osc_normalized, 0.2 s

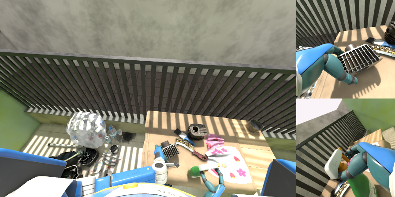R 246 -305 194, 98 16 -10, 15 -99 -5, 57, tips 12 9 125, 21 82 125, 4 82 125. L 324 -86 75, 13 -41 -90, -88 -46 9, 84, tips 15 3 124, 21 -95 125, 4 -98 125. Base. Camera 127 4 885, 64 5 -77, 7 -100 0

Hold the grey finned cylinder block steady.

[0.007, -0.004, 0.010, 0.041, 0.016, 0.209, 0.12, 0.000, 0.000, 0.000, 0.000, 0.000, 0.000, 0.000, 0.000, 0.000, 0.000, 0.000, 0.000, 0.000, 0.000, 0.000, -0.58, 0.001, -0.029, 0.002, -0.001, 0.030, 0.001, 0.000, 0.020, 0.000, 0.000, 0.000, 0.000]
